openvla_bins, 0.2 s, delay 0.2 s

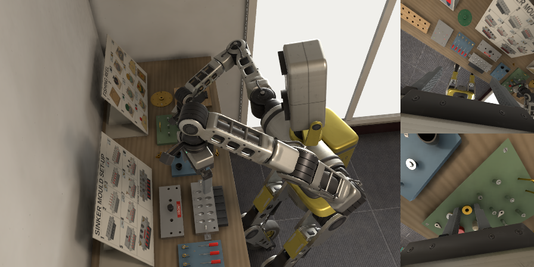R -58 -14 1756, 3 65 76, -91 -29 29, 32. L -10 103 1052, 3 65 76, -45 -67 59, 110. Base. Camera 2166, -3 -65 -76

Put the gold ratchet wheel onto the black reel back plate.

128 128 128 128 128 128 0 128 128 128 128 128 128 255 128 128 128
